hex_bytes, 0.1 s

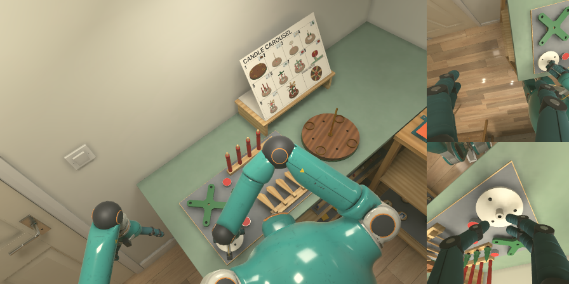R -112 1197 404, -3 95 30, -99 1 -14, 28, tips 0 -23 145, 12 22 147, -12 22 146. L -372 972 312, -1 100 0, 92 1 38, 126, tips 0 75 145, 12 -74 147, -12 -74 147. Base. Camera 1286, -12 82 56, 99 14 0

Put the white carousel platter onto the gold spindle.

80B80B826800800800C6C800800800800800800800800800800800800800800800000800800800800800800800800800800800800
